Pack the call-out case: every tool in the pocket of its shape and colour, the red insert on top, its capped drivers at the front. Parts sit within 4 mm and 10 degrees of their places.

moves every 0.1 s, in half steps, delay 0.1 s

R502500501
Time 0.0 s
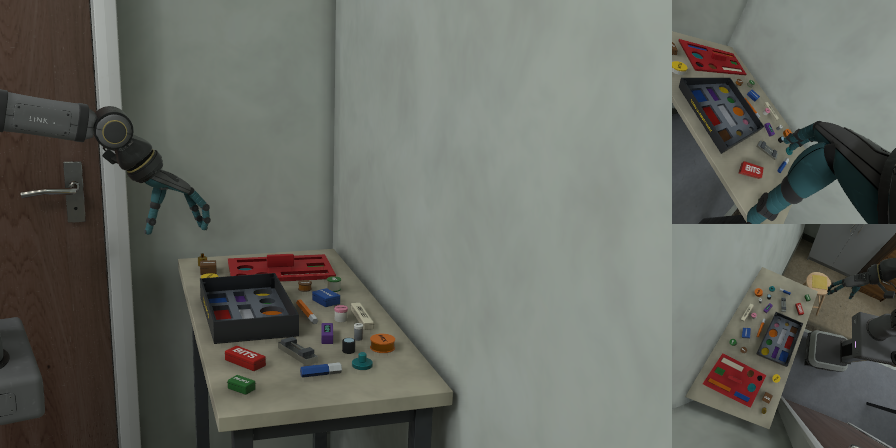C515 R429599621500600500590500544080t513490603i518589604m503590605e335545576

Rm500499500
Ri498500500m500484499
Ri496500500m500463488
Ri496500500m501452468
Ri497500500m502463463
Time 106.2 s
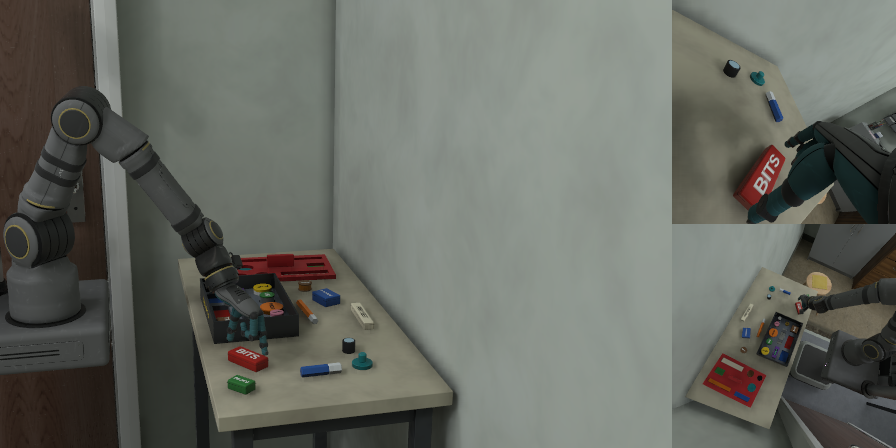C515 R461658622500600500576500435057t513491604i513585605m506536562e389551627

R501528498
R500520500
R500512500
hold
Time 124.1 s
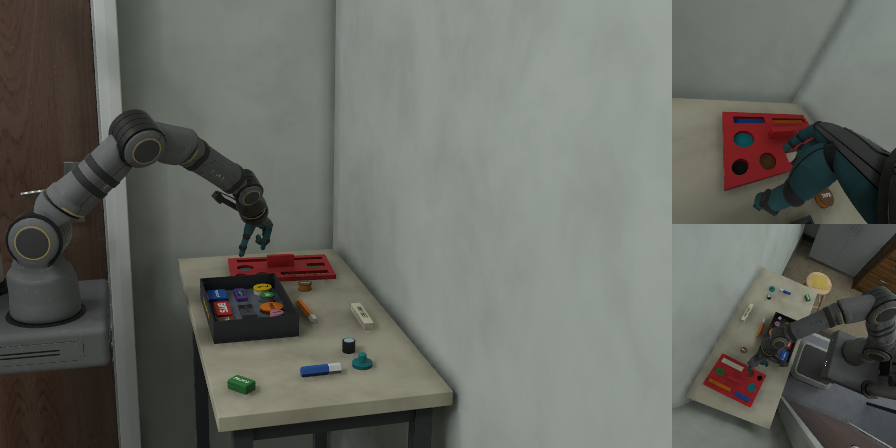C515 R455645732474595517564504577041t513502605i513576605m505537562e408564649

R543508582494568490500
R543510582494568490500
R538512574494562490500
R532516566494554492500
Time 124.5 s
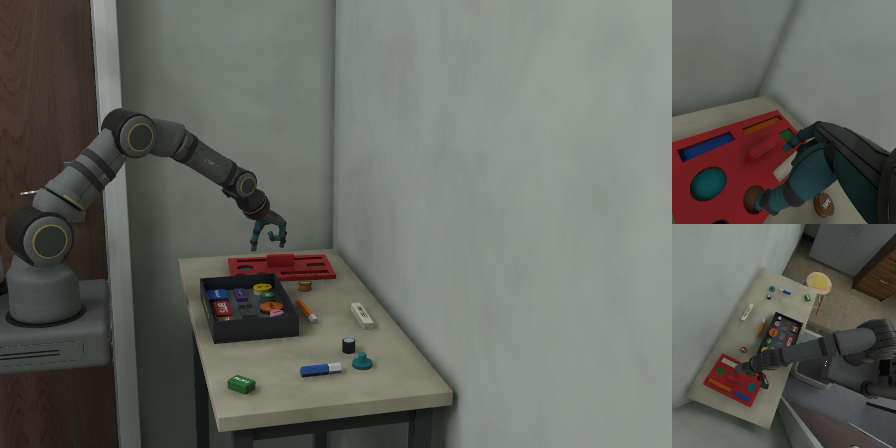C515 R463647746486597521589503545041t513502605i513576605m505537562e398567672

R524520550496540493500
R516522533497526495500
R509516515497514495500
R505508505
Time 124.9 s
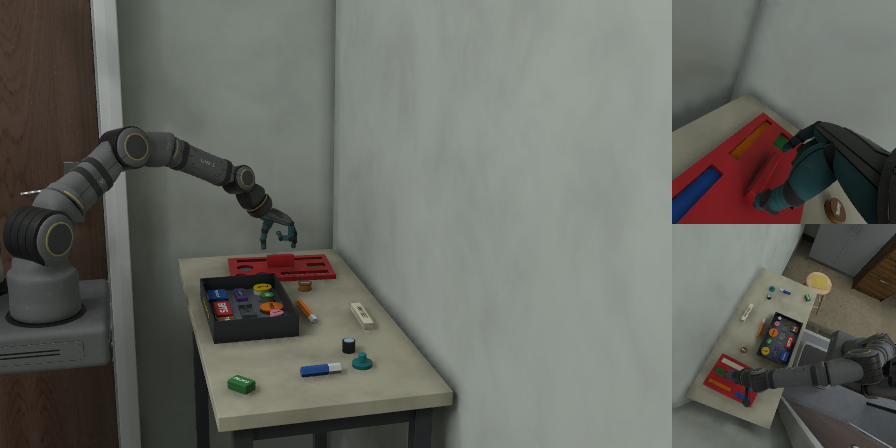C515 R468651756495598521598501520041t513502605i513576605m505537562e392578687

hold
hold
hold
hold
hold
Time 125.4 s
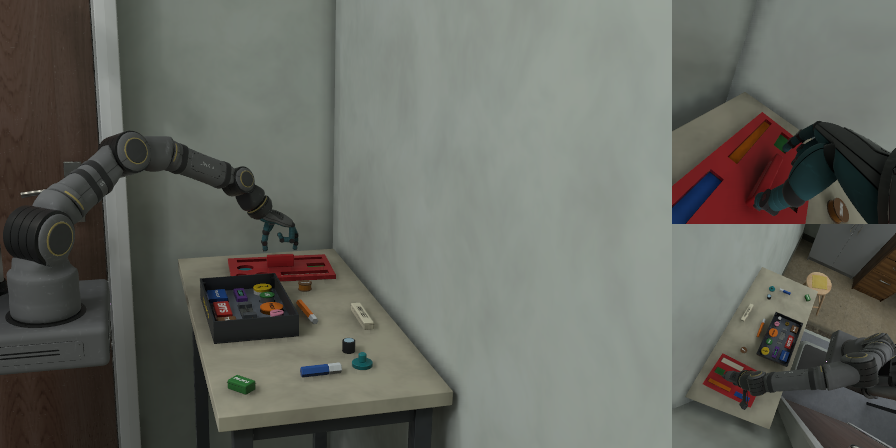C515 R468652757497598520599500517041t513502605i513576605m505537562e391581689

hold
R501498496
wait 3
R501500498t500497500i500503500
Rt500492500i500508500
hold
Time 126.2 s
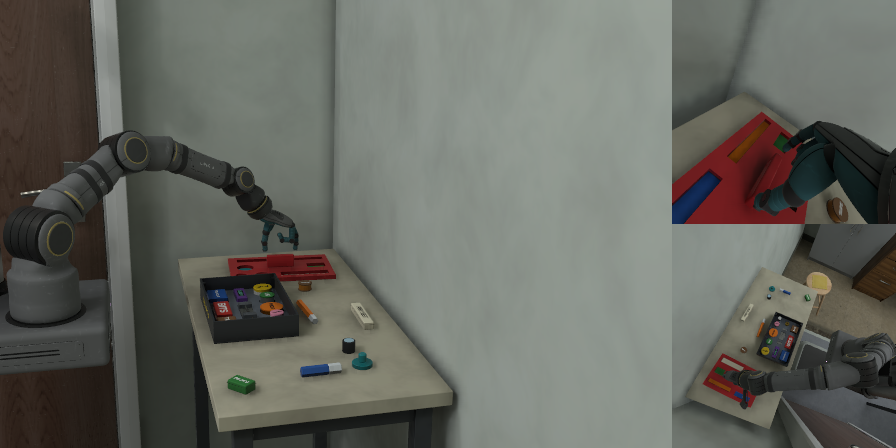C515 R468652757497598520599500517043t513501605i513578605m505537562e391580689

hold
R501500498
R501506498
R501516498
R501522498
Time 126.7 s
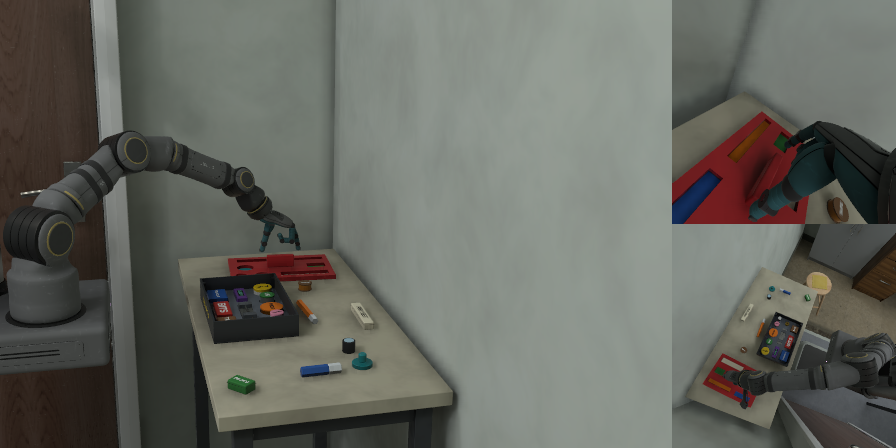C515 R468652757497598520599500517053t513494605i513584605m505537562e391580689

R501524498
R501518498
R501514498
R501508498
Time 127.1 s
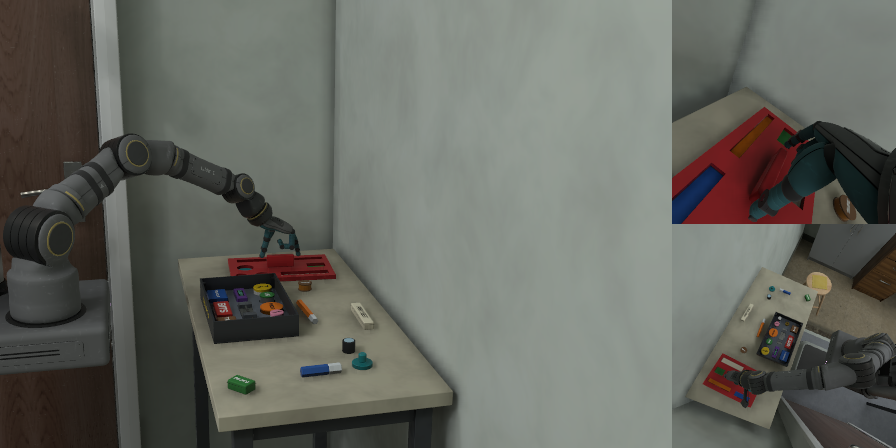C515 R468656757497598520599500517053t513494605i513584605m505537562e392582689

hold
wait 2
Rt500504500i500494500
hold
Ri500494500
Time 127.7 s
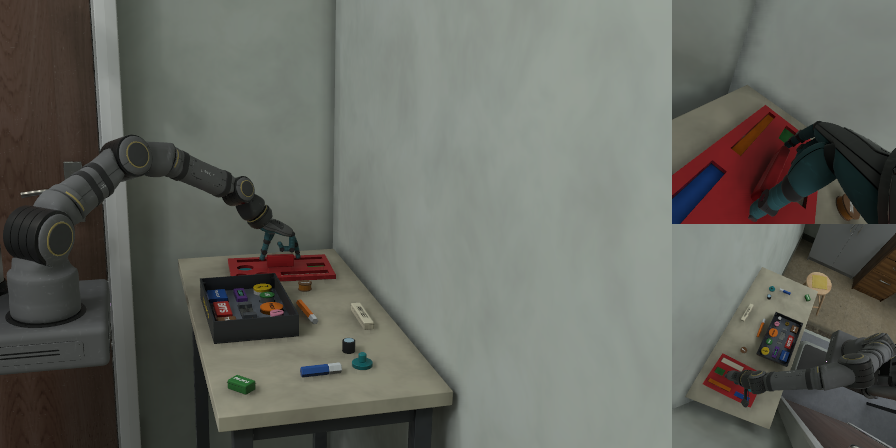C515 R468657757497598520599500517052t513495605i513583605m505537562e392583690

Rt500503499i500495500
Rt500503499i500499500
Rt500504500
Ri500494501
Rt500510501i500487500m500500498
Rt501516501i501481500m500500497
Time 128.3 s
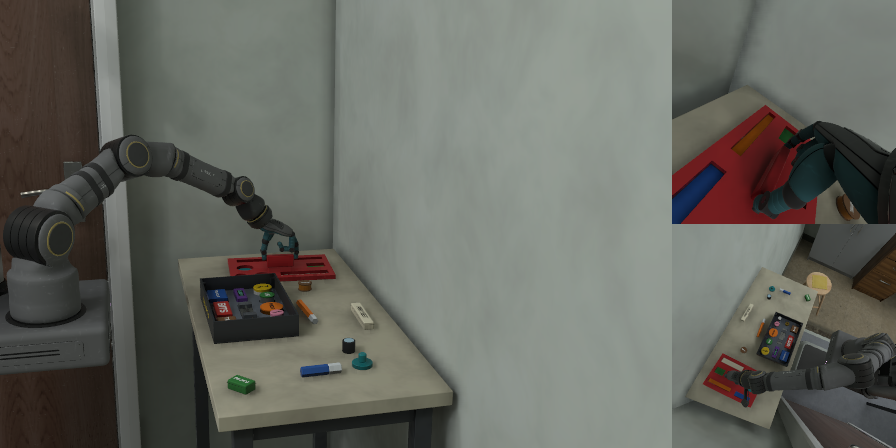C515 R468657757497598520599500517044t513500604i513577605m505537562e392583690

Rt501517501i501481500
R501488498t501519500i501481499m500500497
R501472498m500500497
R500450492500496500500
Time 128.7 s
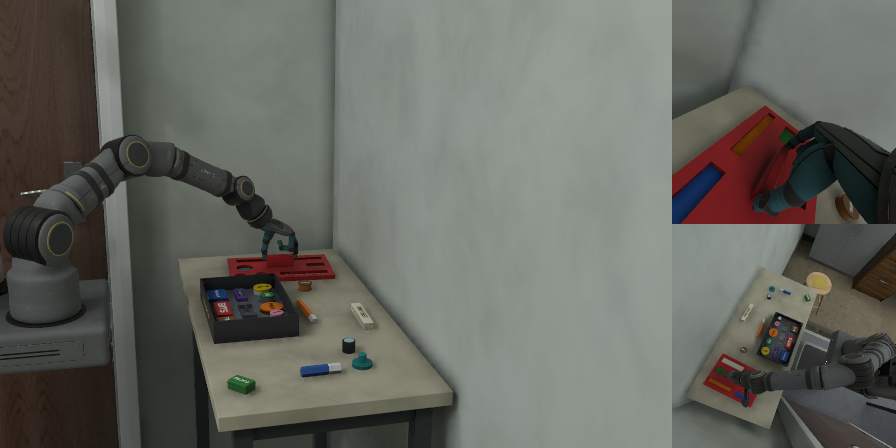C515 R468657757496598520599500517043t513501605i513575605m505537558e392583690

R497432481500488500500m500500497
R495426464500478500500
R493436448500468500500
R492450436500462500500t500518500m500500498
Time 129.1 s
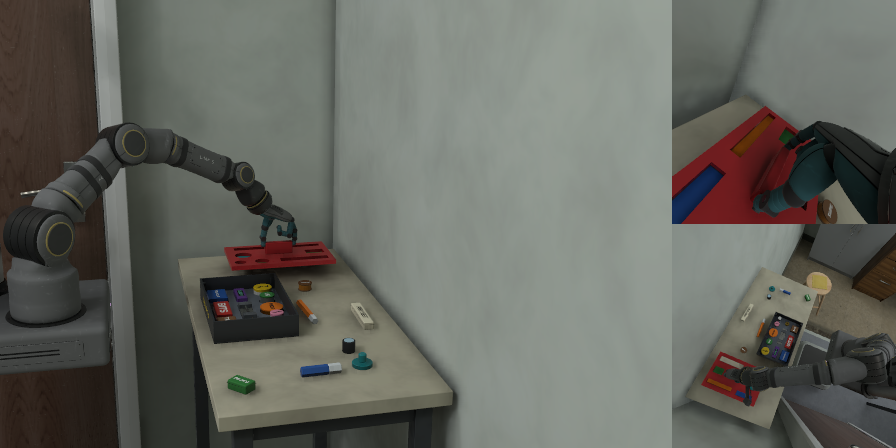C515 R468646753495598520597500525043t513500605i512575605m506537555e391575685

R489462431500458500500
R489468431498456499500
R489474431498456499500
R489478431498456499500t501518500m500501499
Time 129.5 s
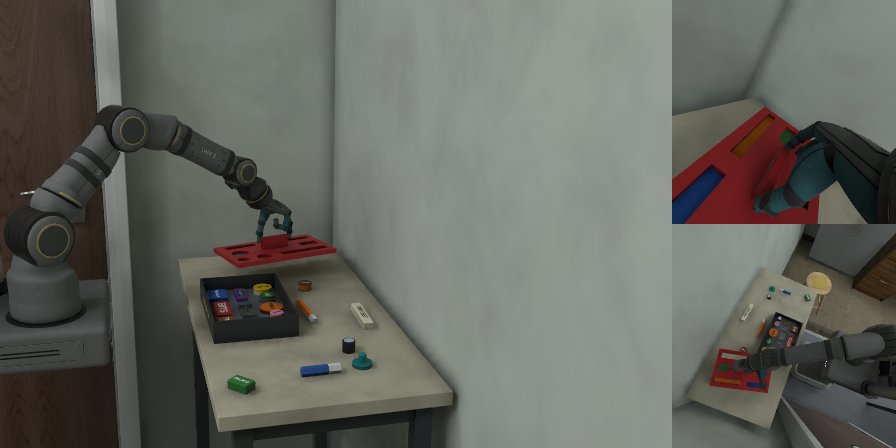C515 R466640741491598517587499549043t512500605i512575605m506537554e395564671

R490480429500456500500
R490482429500456500500
R490484429499456502500
R489488431499456502500
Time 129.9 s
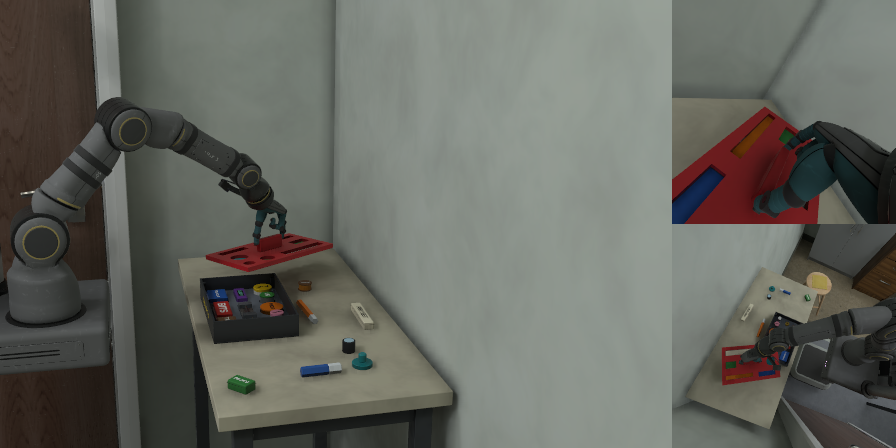C515 R464637729488598514572499570044t512500605i512575605m506538553e400559656

R489488431500456500500
R489490431500456500500
R489492431502456501500
R489494431501456502500
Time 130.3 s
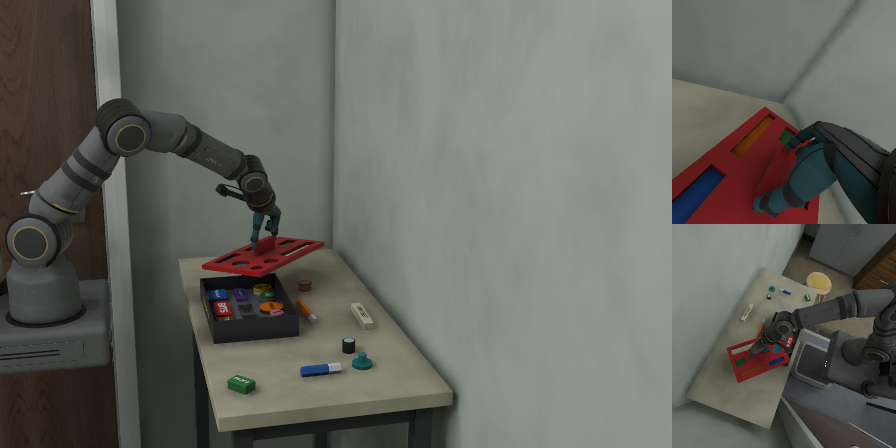C515 R461636717486599509551499586044t512500605i512575605m506538553e403559643

R489494431502456501500
R489496431500456500500
R489498431500456500500
R489502431500456500500
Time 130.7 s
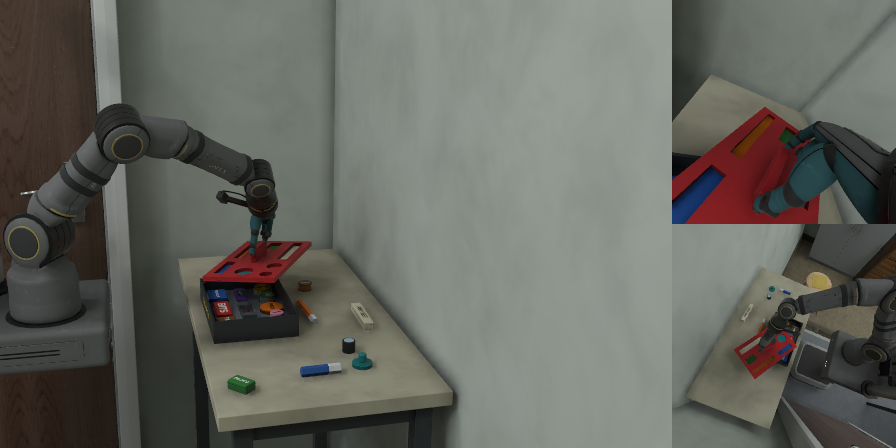C515 R459635705485599506526498597044t512500605i512575605m506538553e404560634

R490502429502456501500
R489506431502456501500
R489508431500458500500
R490514435500460500500
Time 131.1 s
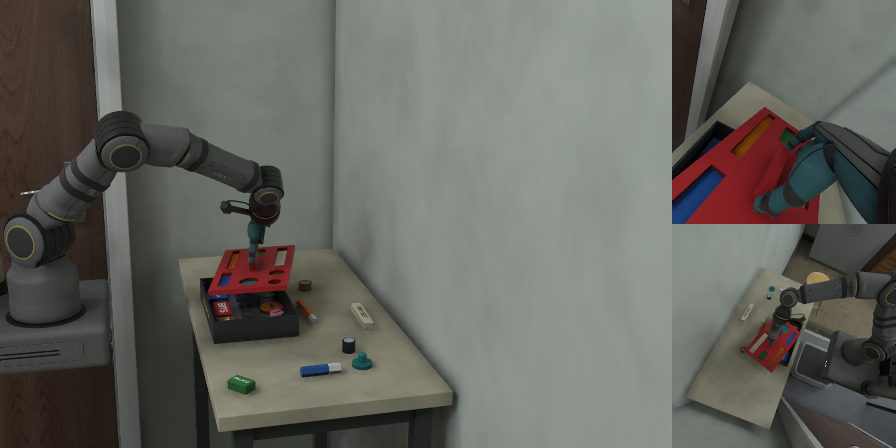C515 R457636693484599503500497600044t512500605i512575605m506538553e406562627

R490516442500464500500
R492520452500470500500
R494522467500480500500
R496520482499488502500
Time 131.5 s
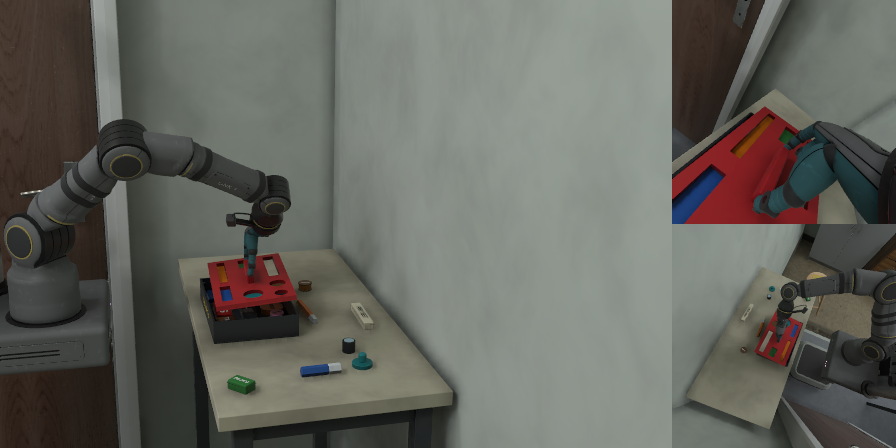C515 R455640683485599499479497598044t512500605i512575605m506538553e408565623

hold
hold
R500498500498500499500
hold
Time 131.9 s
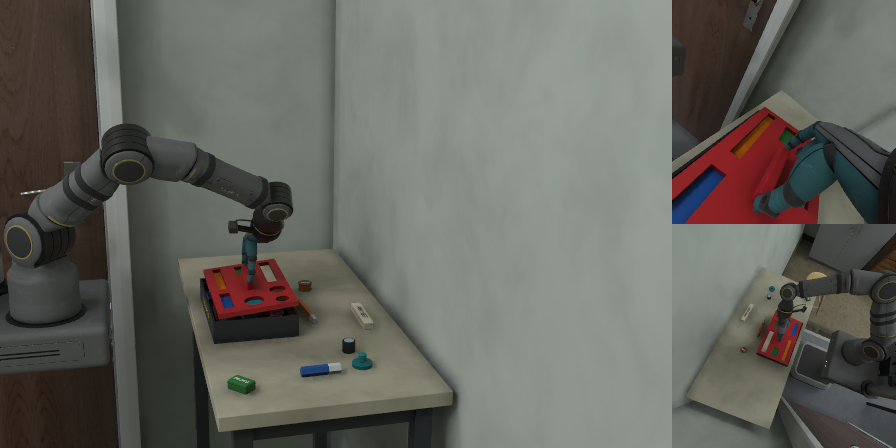C515 R455642682484599499475497597044t512500605i512575605m506538553e409567622

hold
R500504500499500504500
R498512499498502508500
R500514500
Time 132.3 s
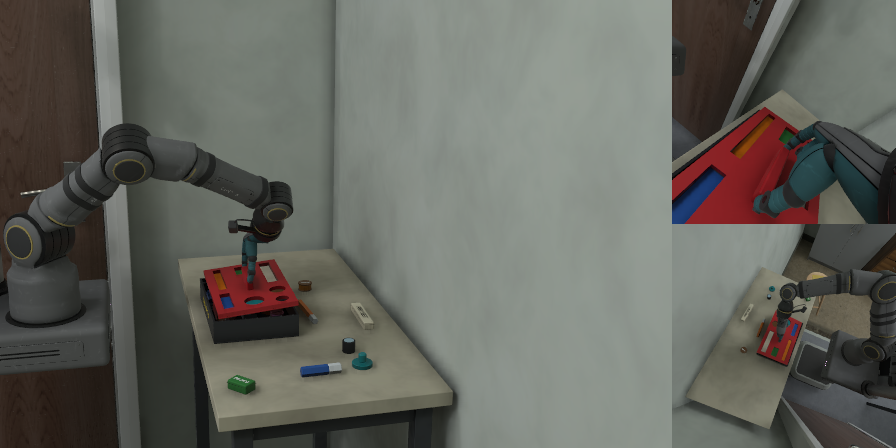C515 R455642682483598498475498597044t512500605i512575605m506538553e409567623

R500510500
R497506495
R494504490
R496504491498500501500t502519500i501483499
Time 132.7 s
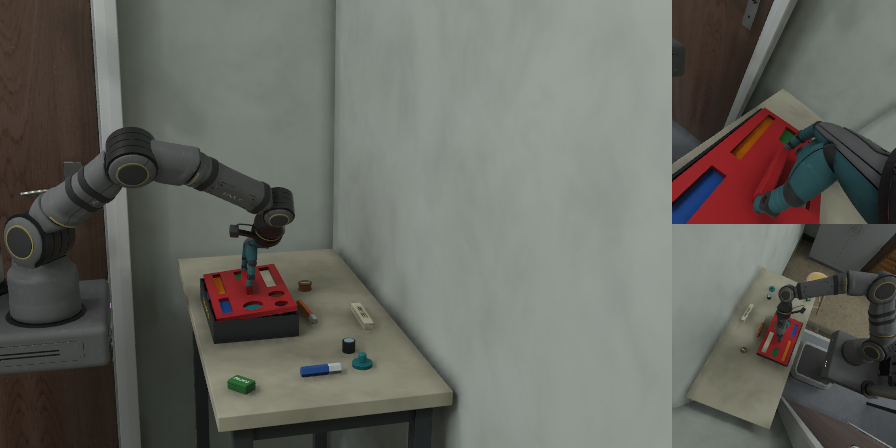C515 R455645681481598497476498597044t512500605i512575605m506538553e411569623

R501506498495500505500
R503508503494500507500
R505510505494500507500
R503506503495500505500
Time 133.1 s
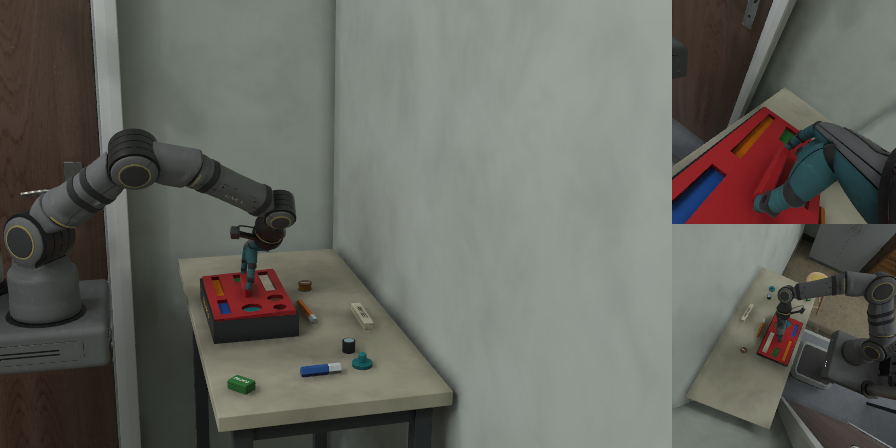C515 R455646681478597495476500597043t512501605i512576605m506538553e411569624

hold
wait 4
R500496500
R499496502
hold
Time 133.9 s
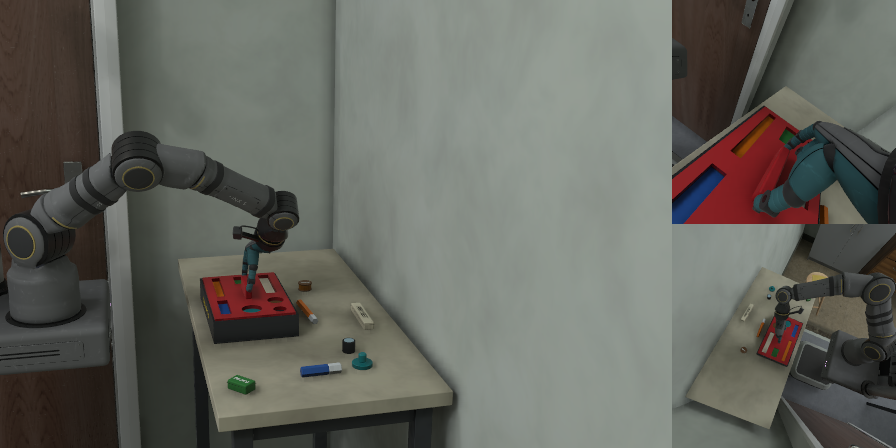C515 R455647681476597493476501597043t512501605i512576605m506538553e413571625

hold
hold
R500500500502500501500t501514500i501486500
Rt500505500i500495500
Rt500499500i500501500
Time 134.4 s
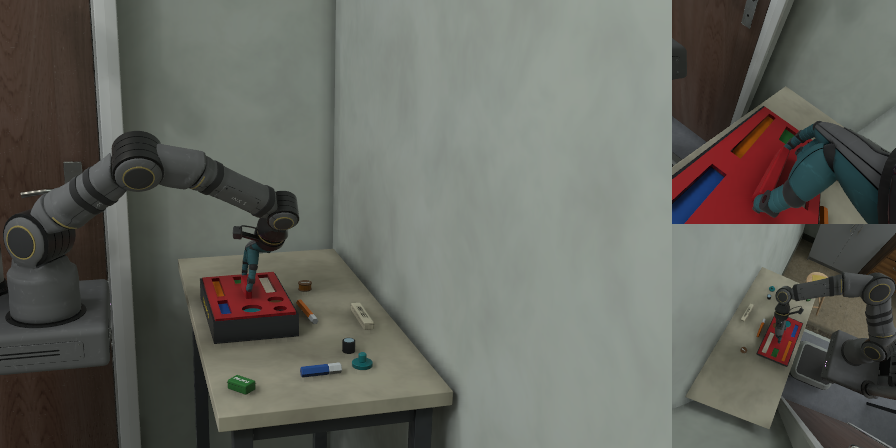C515 R455647682476597494476501597044t512500605i512576605m506538553e413571625

R501496498t500499500i500502500
R499494498t500499500i500502500
R501492498t500498500i500502500
R500486500t500495500i500506500m500500501
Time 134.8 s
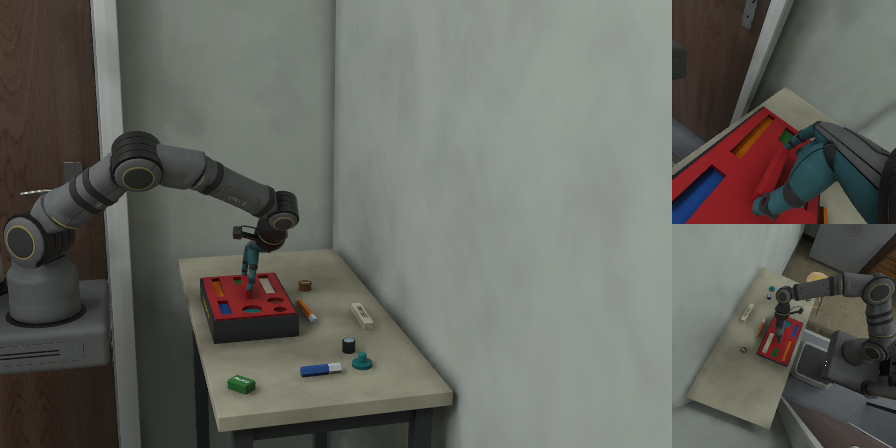C515 R455647682476597494476500597047t512498604i512578605m506538553e413571625

R500480500m500499505
R500478500t501499500m500498506
R501480498m500499506
R501486498m500500505
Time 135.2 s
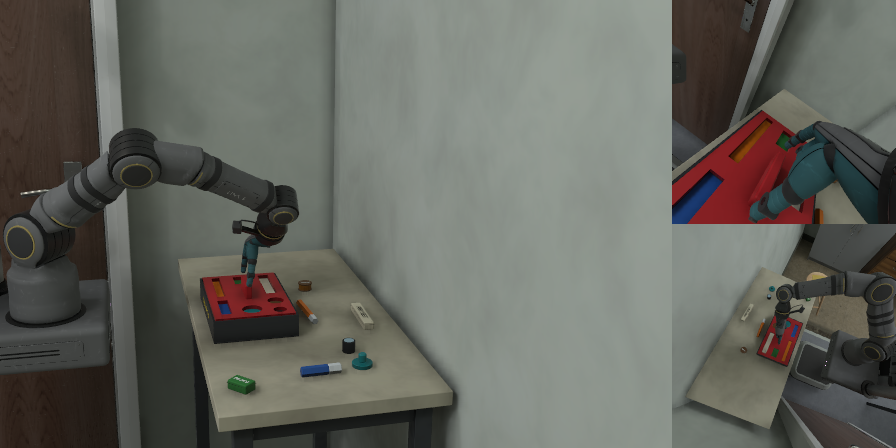C515 R455644682476597494476500597053t512494604i512584605m506536558e412569625

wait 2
Rm500500501
hold
R503500497t500503500i501496500m500500501
R516494486501504496500t500509500i501491500
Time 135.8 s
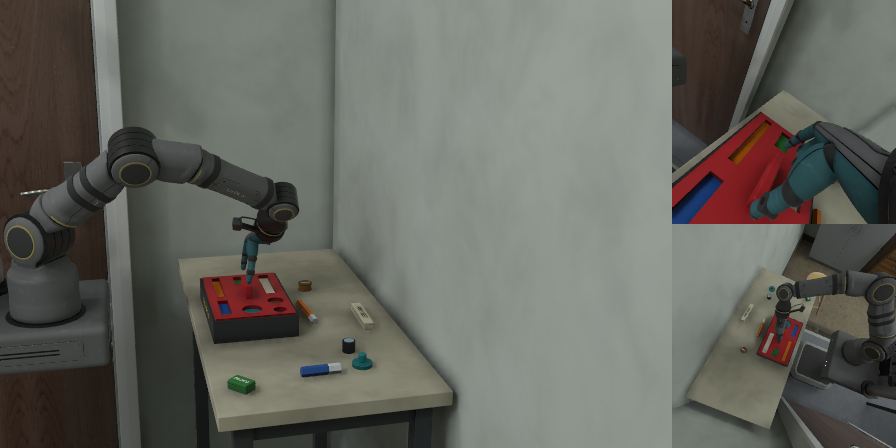C515 R455642682476597494476500597052t513495604i512584605m505536562e411569625

R532490471502510492500t500513500i501488500
R556488453502516486500t500512500i500488500
R574492437503520482500t500512500i500488500
R590496424504524478500t500503500i500496500
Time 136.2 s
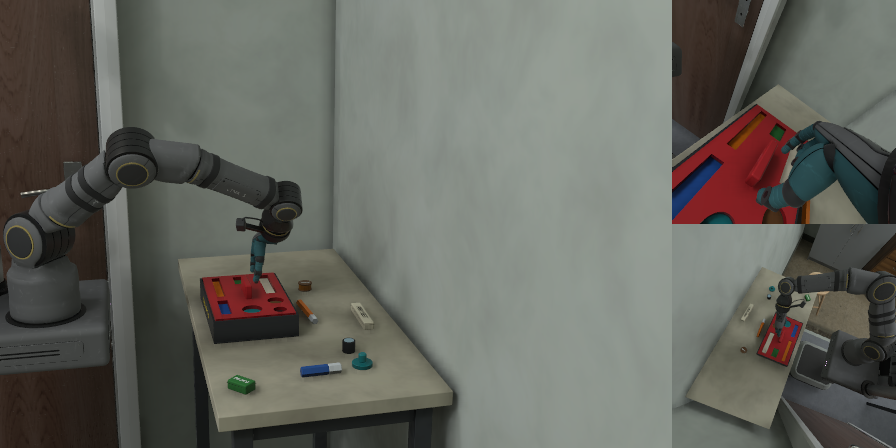C515 R461641676481598496482501598033t513508605i513570605m505537562e411569623

R596500418502528476500t500508499i500492499m500500498
R601502413501530473500t500501500i500497500m499500500
R601506413501530473500t500503500
R603510413499528473500t500503500i500495500
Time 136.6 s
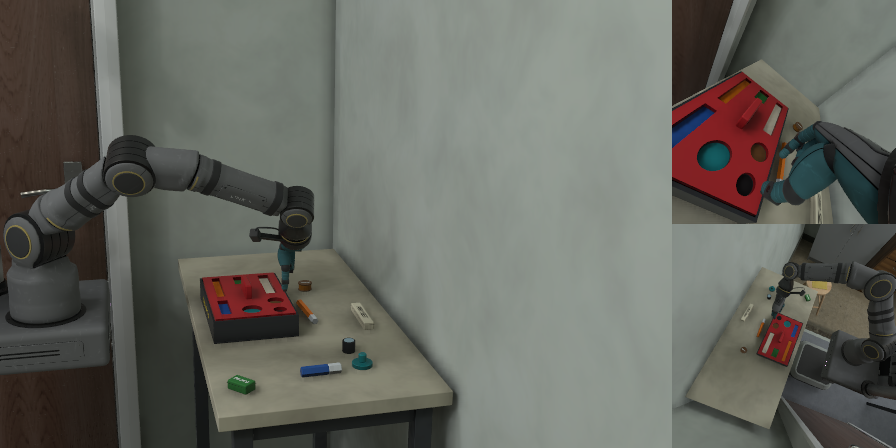C515 R476641664493600499497500600023t513514604i513563605m505537561e411571619

R601516415498528475500t500501500i500501500m500500501
R603522415496528474500
R598530418496528474500
R585542429495524478500
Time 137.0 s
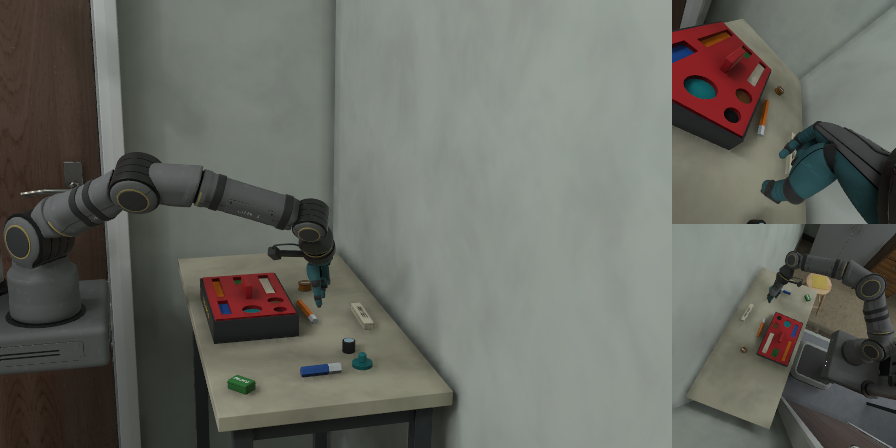C515 R497644646510599498516500599022t513515604i513563605m505536563e415578615

R568550445494520482500
R542552467497512489500
R520546487
R505530497
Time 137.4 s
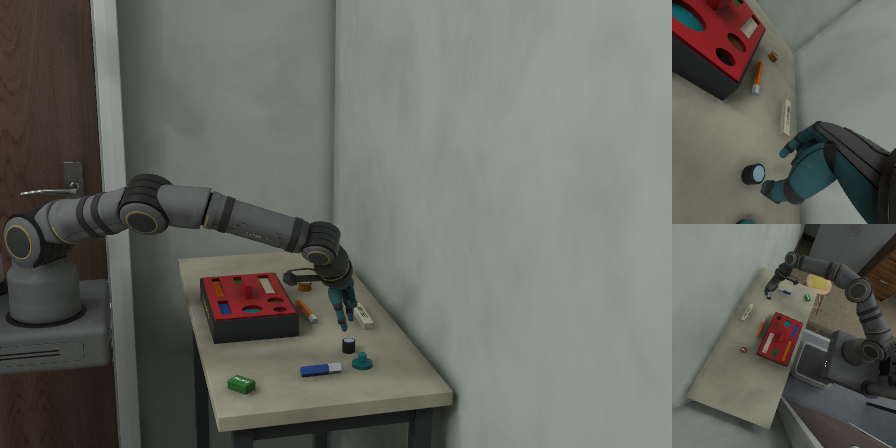C515 R508652637519598494527500596022t513515604i513564605m505536563e419588615

hold
hold
hold
R500508500
R500520500
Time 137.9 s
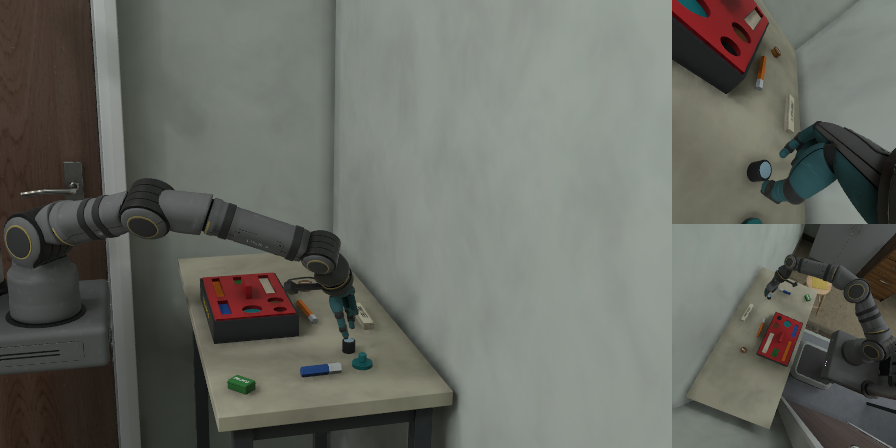C515 R509655637520598494527500596022t513515604i513564605m505536563e420590614

R500530500
R500530500
R500526500501500498500
R500518500
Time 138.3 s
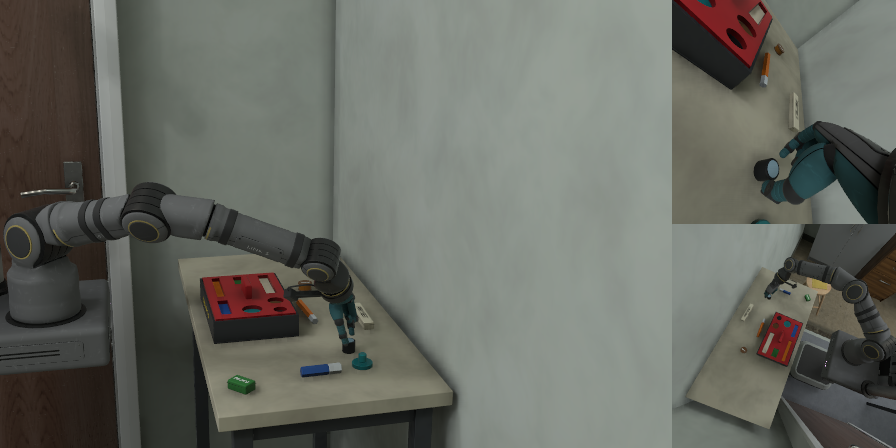C515 R509659637520598494527500596022t513515604i513564605m505536563e420592614

hold
hold
hold
Rt500502500i500498500
R500500500t500505500i500496500
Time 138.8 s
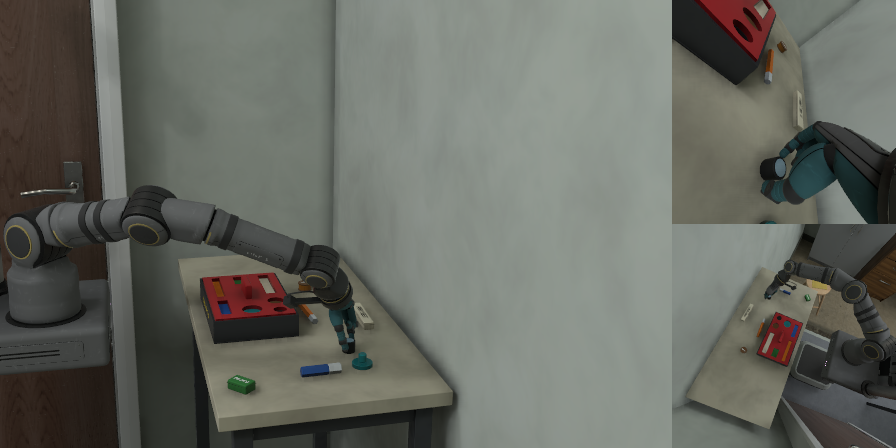C515 R509662637520598494527500596022t513515604i513564605m505536563e420593614

hold
Rt500504500i500496500
Rt500504500i500496500
Ri500496500
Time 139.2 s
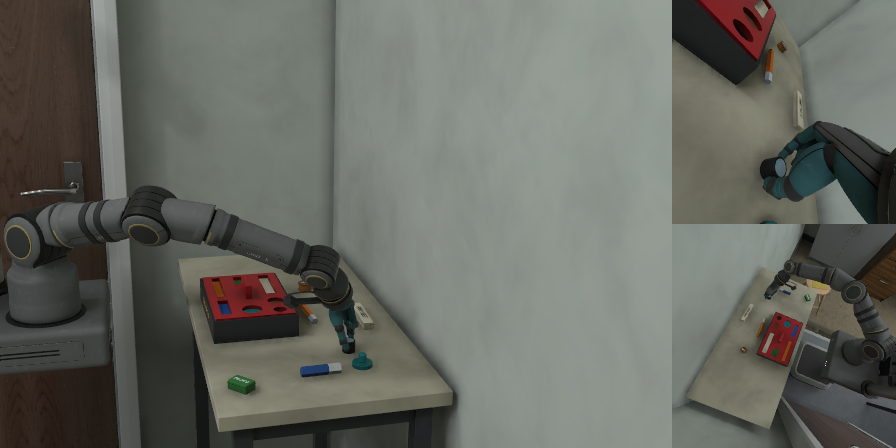C515 R509662637520598494527500596016t513520604i513560605m505536563e420593614

Rt500504500i500496500
Rt500504500i500496500
Rt500503499i500497499m500500499
Rt500506498i500493498m500500498
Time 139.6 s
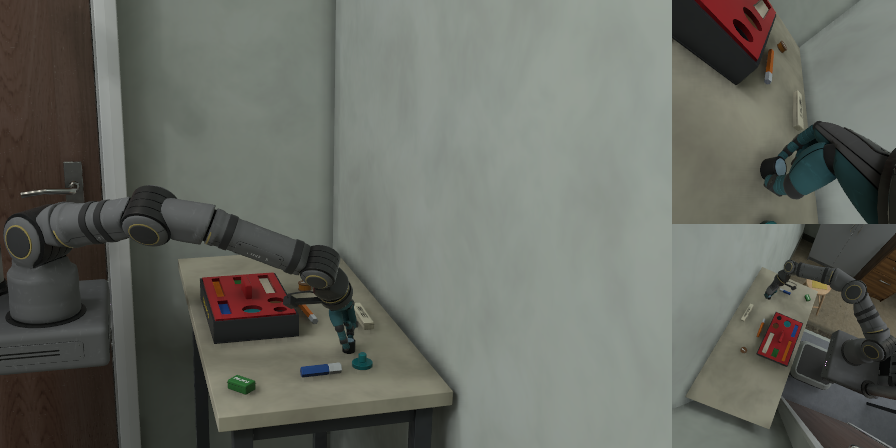C515 R509662637520598494527500596012t513522605i513558606m505536563e420593614

R500496500t501510497i501490497m500500497
R495480503
R488460507i501490498m500500497
R468440519502502499500t500510498
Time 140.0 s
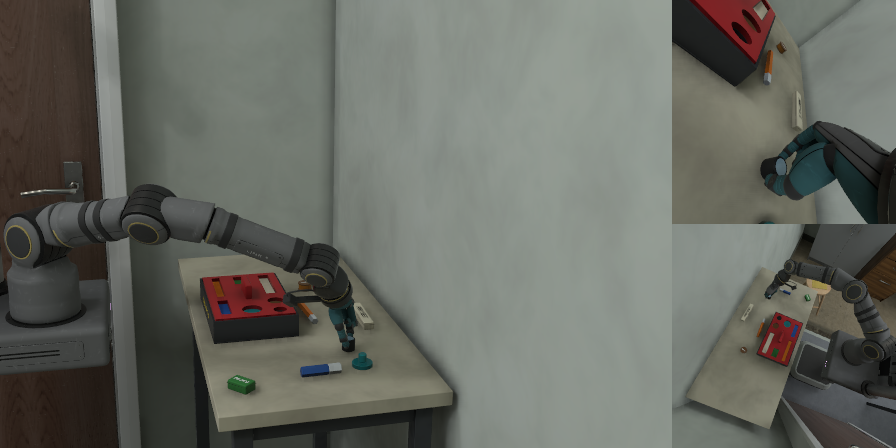C515 R508660637520598494527500596011t513523604i513557605m505537560e420592614

R448432532506500500500m500500497
R424434546509500498500
R407444556511500499500
R394460563511500497500m500500497e424420474
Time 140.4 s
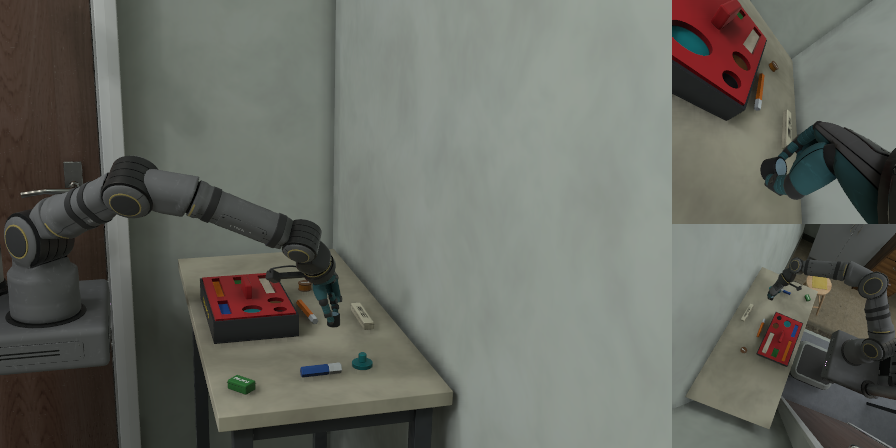C515 R499649643522598498528496596011t513523604i513557605m505537557e413579611

R392472565511498499500
R399486560511498499500
R414498554511498499500m500501498
R438510540
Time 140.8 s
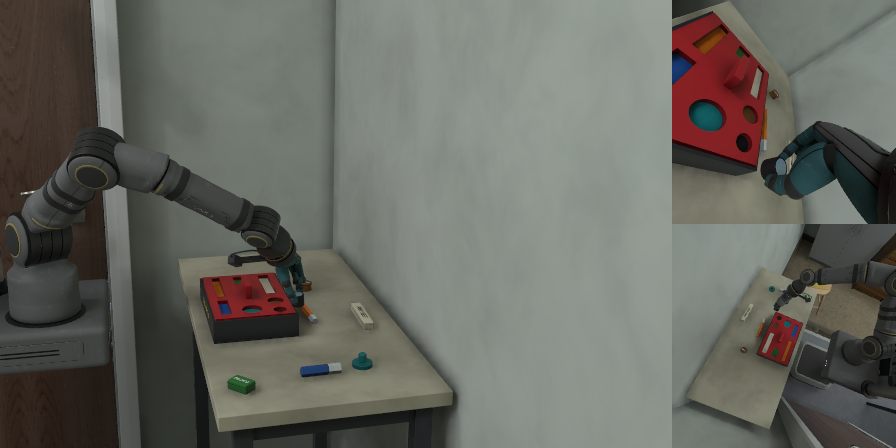C515 R481644655524597503527490596011t513523604i513557605m505537554e400566607

R460516527506500500500
R480514513
hold
hold
